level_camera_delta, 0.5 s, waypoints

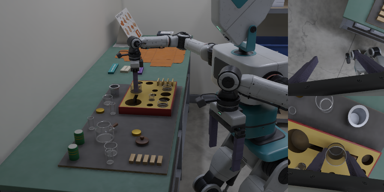R -70 730 1728, 0 100 0, -3 0 100, 62. L 231 613 886, 0 100 0, -31 0 95, 128. Base. Camera 802, -1 41 91, 100 3 0

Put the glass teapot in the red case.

R500495500500500500515 L500500500 B500500500
